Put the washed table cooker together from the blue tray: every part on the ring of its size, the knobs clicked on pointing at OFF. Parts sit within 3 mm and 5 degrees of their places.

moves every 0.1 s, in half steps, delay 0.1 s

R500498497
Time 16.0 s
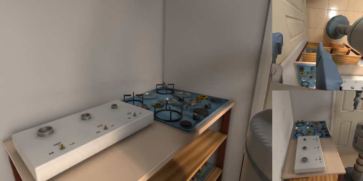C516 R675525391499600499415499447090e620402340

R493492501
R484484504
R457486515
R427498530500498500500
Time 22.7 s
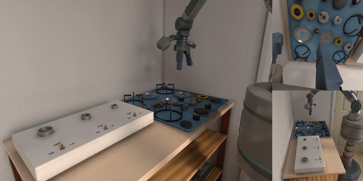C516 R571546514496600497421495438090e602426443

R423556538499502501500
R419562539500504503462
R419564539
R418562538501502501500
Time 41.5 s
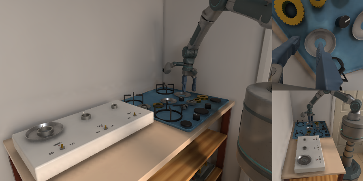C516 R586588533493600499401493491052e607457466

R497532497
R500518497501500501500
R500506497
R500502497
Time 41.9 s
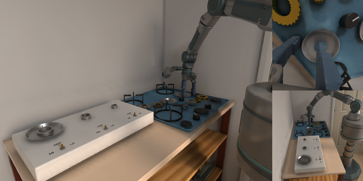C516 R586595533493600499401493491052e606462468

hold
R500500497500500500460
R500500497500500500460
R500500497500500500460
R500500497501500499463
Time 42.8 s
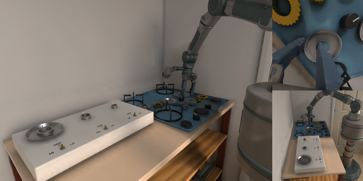C516 R586595533492600499401492491036e606462468

R497486497
R492472497
R480456496
R469454493
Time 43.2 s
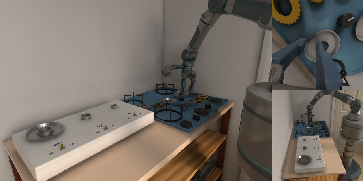C516 R585590533492600500401492491030e606460467

R456458491
R448462491
R451468491
R456470491
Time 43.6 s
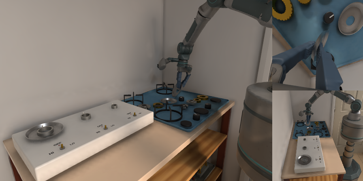C516 R574579532492600499401492491005e601454463

R466454493
R475436493
R488442492500500500500
R488458490500498503500
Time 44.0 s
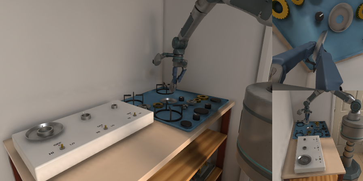C516 R569570531493600500401493491005e599448459

R469472472498494507500
R442478452498488510500
R422486436497482514500
R412490429496480517500
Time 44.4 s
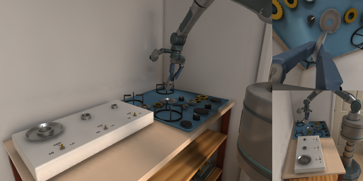C516 R559565523487599498402487483005e596443454

R410492423496480520500
R408490421496480520500
R408492421494480520500
R408492424492480518500
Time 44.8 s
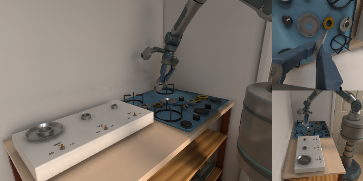C516 R542564510476597493407475472005e591439450

R408492424492480518500
R410492423492480518500
R408492421492480518500
R408492421489480518500
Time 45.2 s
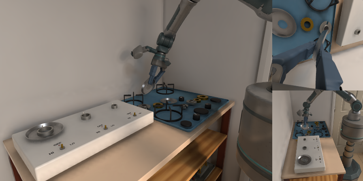C516 R521563492465592483417461459005e582439444

R411492421489478518500
R413490423489478518500
R411488424489480518500
R410490423488480516500
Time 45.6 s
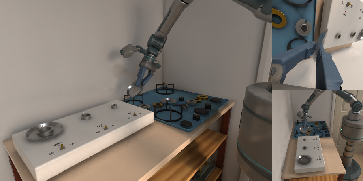C516 R502562476458586471429449451005e574441440

R411494421488480516500
R411494421488480516500
R414496421487480515500
R413498423487480515500
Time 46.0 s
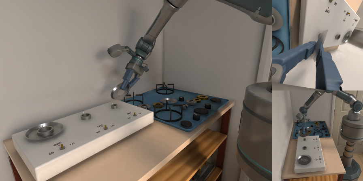C516 R485561462455580459441440447005e567446438

R414500424487480515500
R415500423485480514500
R417500422485480514500
R415502423485480514500
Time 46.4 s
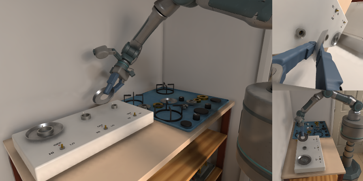C516 R465562444456570444456428445005e554459433

R417500424484482512500
R424500429485482511500
R444498445487486509500
R465498465493492507500
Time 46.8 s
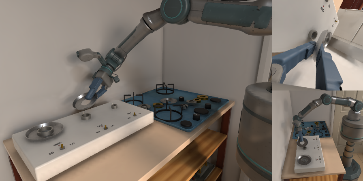C516 R449563430460561432468421448005e545476429

R485496484496496504500
hold
hold
hold
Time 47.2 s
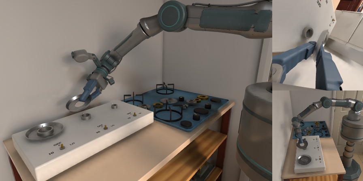C516 R446563428460559430471419449005e544479428

hold
hold
R507496502
hold
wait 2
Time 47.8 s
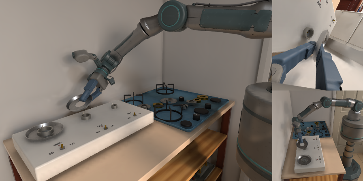C516 R447563428460559430471419449005e544479428

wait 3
R514500492
R523504487
R529512484
R526522487500500500500
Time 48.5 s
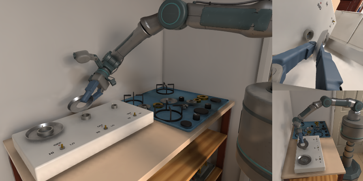C516 R449564427460559430471419449005e544475428

R516530491
R507528496
R504524499
R504520499
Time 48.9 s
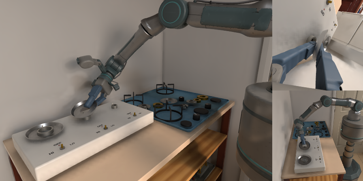C516 R452570425460559430470419449005e544478428

R504516499
R504512499
R503506500
hold
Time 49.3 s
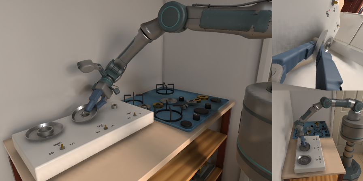C516 R452574425459559430471419449005e544480429

hold
hold
R503496497500500500510
R503496497500500500509
hold
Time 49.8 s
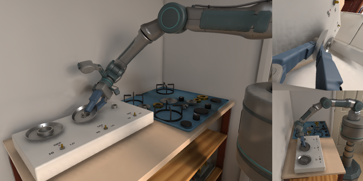C516 R452574425459558430471419450009e544481429

hold
R504496502
R508496506
R512496513
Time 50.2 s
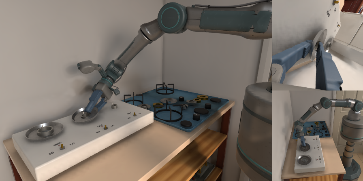C516 R452574426460559430470419449015e544481429

R516496520
R517496525
R519496526
R519496526
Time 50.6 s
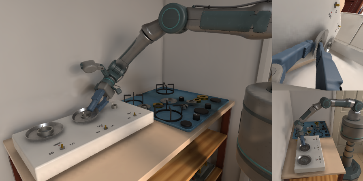C516 R454574430460559430471419449015e546481432

R519494523
R516488520
R513480518
R509480510
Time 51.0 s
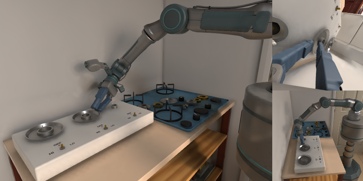C516 R457573435459559430471419449015e547481434

hold
R504494499
hold
hold
hold
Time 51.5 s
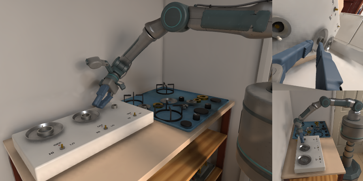C516 R458571436460559430471419449015e548479434

R504482499
R506466500503500500533
R514450506504502499500
R524446514504502499500
R532456520506502497500
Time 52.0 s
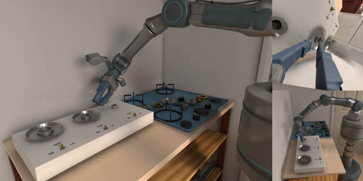C516 R459564437459560431470420448041e550470434

R534472523507502496500
R537486526509502495500
R543492529510502496500
R548498532512504495500
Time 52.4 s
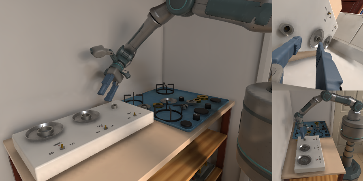C516 R466560442460565435467424444048e554462435

R552504536513504493500
R566512545514504492500
R581518558519506491500
R594522566523508490500
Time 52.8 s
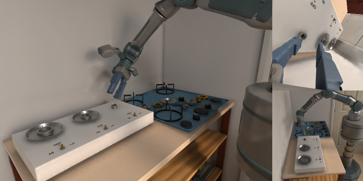C516 R478562451461572443461431439048e560454438

R598524568525508488500
R596524566523506487500
R595526568523506487500
R595526568523506487500
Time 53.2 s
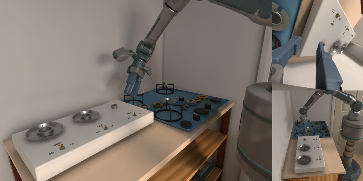C516 R498567465464584458453445431048e569447441

R596524569523508487500
R596524569523508487500
R596524569523506487500
R595524568523506487500
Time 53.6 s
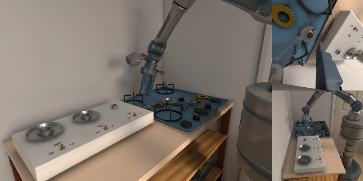C516 R517573480470592474445461426048e577443444

R595526568523506487500
R595524568523506487500
R596524569523506487500
R593522569523506487500
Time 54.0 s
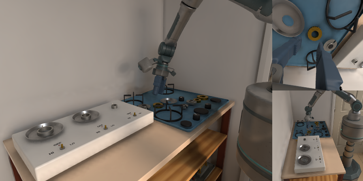C516 R534578492477596488440476423048e582442447

R588522563520506487500
R566516548517504489500
R544510530512502492500
R521504514
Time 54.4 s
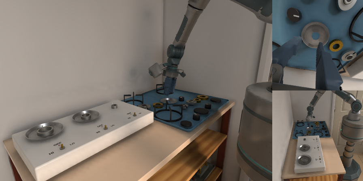C516 R553583506485599503436493423048e589443452

hold
hold
hold
hold
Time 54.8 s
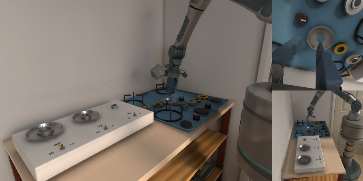C516 R554583507486599505436495423048e589443452

hold
R499498496
hold
hold
hold
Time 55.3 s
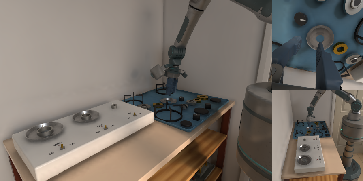C516 R554583506486599505436495423048e589443452

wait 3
R501512499
R503528500
R503542500
R503542500
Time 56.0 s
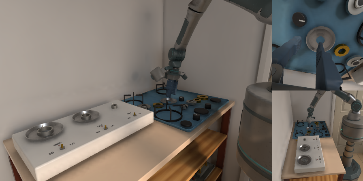C516 R554589507486599505436495423048e588447454

R501532499
R501518499
R501508499
hold
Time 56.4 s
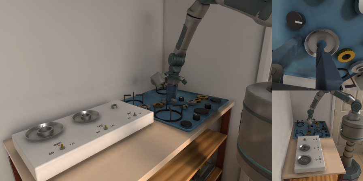C516 R554594507486599505436495423048e588451456

hold
R500500497500502500460
R500500497501502501460
R500500497501500501460
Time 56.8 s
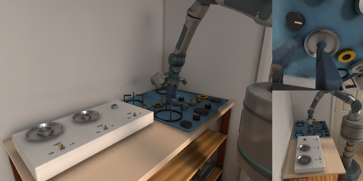C516 R555594507486599505435495424048e588451456

hold
R501500499500500500466
hold
hold
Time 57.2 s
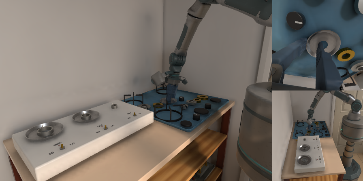C516 R554593507485599504436493424032e588451456

hold
hold
hold
R499490493
R496476490
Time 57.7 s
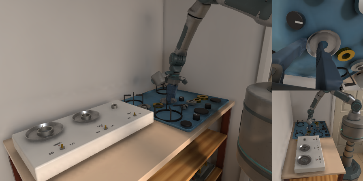C516 R554593507484599504436493424031e588450456

R492468486
R487472480
R477470469
R471466459
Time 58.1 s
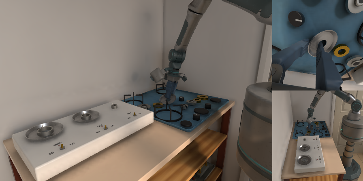C516 R552587505485599505436494424022e587444451

R468462456
R472468461
R481470474
R488458484
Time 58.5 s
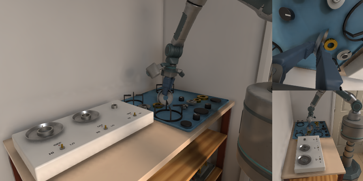C516 R546579497485599505436494424008e585437445

R492458488500500500500
R485464487496500501500
R461466473487500507500
R435464462480502513500
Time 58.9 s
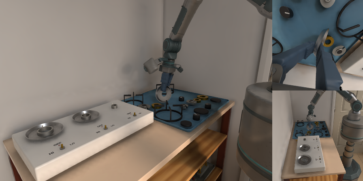C516 R543572494485599503435493424008e585433441

R413466450472502517500
R401474439469502520500
R394484435468502521500
R392488436467502523500
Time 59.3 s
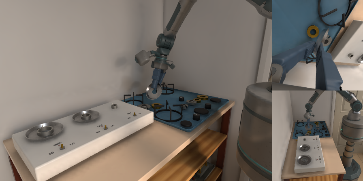C516 R524566484474595485436471429008e579436440

R392492436468500524500
R392490436468500524500
R394490438468500524500
R394490438468500524500
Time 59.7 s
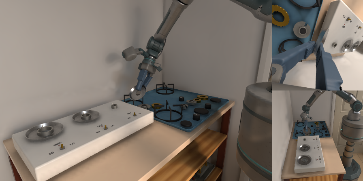C516 R502565471460584464442447438008e571445441

R396492438469500526500
R402490441471500524500
R427492456478500520500
R452492471485502514500
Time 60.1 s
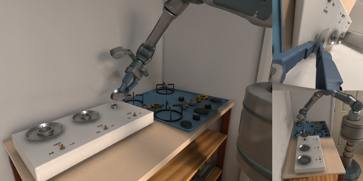C516 R481563459448568448452427452008e563456441

R478494485491502508500
hold
hold
hold
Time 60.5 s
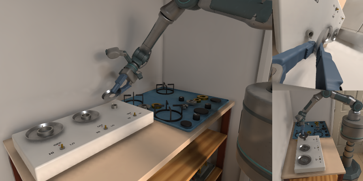C516 R476563456445563445455422456008e562458441

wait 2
R504498502
hold
R506496500
hold
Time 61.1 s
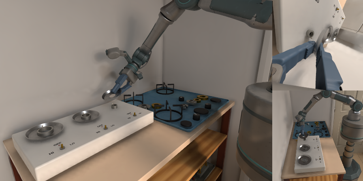C516 R476563457445563445455422456008e562458442

hold
hold
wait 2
R506506492
R509516483
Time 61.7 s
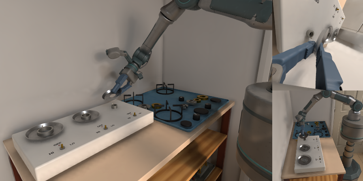C516 R477564456445563445455422456008e562458441

R508528485
R505534493
R503532500
R503524500
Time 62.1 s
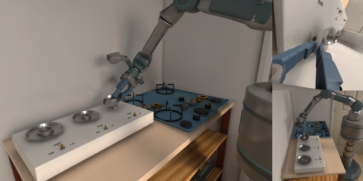C516 R477571454445563445455422456008e561462442

R504518499
R504514499
hold
R503500500
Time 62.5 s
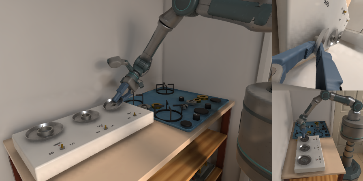C516 R477574454445563445455422456008e560464443

hold
hold
R503498497500500500510
R501498499500500500507
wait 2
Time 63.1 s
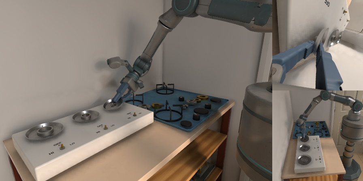C516 R477574454445563445455422456016e560465443

R504496499
hold
R506496503
R508496506
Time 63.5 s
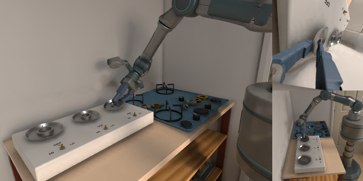C516 R478574454445563445455422456015e560465443

R515498511
R521496516
R523496519
R525496521
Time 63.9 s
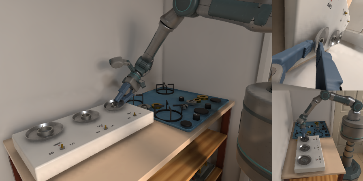C516 R481574458445563445455422456015e562465445

R523496519
R523496519
R522490518
R519480515
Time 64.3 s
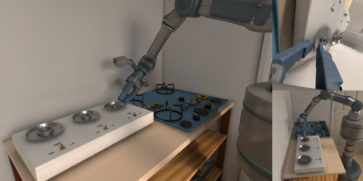C516 R485574462445563445455422456015e565464447

R512478508
hold
hold
hold
